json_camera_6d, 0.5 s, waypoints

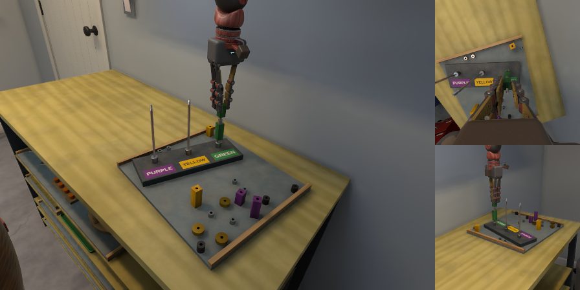R 14 -123 763, -7 84 54, 87 -22 44, 19. Base. Camera 496, 8 -83 -54
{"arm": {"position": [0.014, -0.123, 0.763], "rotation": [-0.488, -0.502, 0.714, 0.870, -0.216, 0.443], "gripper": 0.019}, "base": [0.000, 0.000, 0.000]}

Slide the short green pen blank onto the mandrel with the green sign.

{"arm": {"position": [0.012, -0.113, 0.768], "rotation": [-0.488, -0.502, 0.713, 0.870, -0.218, 0.442], "gripper": 0.029}, "base": [0.001, 0.000, 0.000]}
